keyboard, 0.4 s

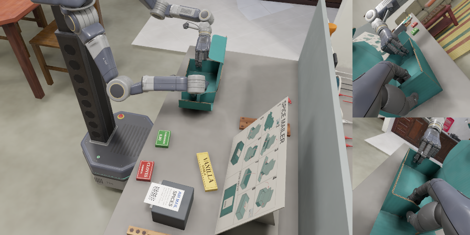R 66 901 1027, -10 98 20, 30 -16 94, 3, tips 11 42 122, 24 58 126, 7 62 125, -10 43 56, -22 42 50. L 106 896 1253, -1 96 -27, 19 27 94, 5, tips 17 -41 121, 23 -61 125, 6 -61 125, -10 -43 56, -22 -41 51. Base. Camera 942, -1 72 70, 100 1 0

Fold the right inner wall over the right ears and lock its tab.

R> a1 r7 s6 k9 q4 l12 z33 thumb 2 -18 2 index 0 14 0 middle -1 9 0 ring 0 -3 7 little 1 -3 6 L> x5
